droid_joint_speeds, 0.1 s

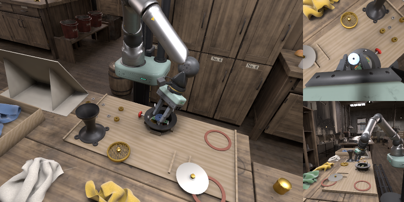R joints -20 42 38 96 -59 66 -62, 492 332 113, 34 -29 -89, -57 -82 5, 37. Torso joints 538. Camera 1011 462 610, -74 -24 -62, -36 93 6

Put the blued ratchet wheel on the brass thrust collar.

[-0.31, -0.16, -0.15, 0.41, -0.10, 0.05, 0.91, 1.00, 0.001]
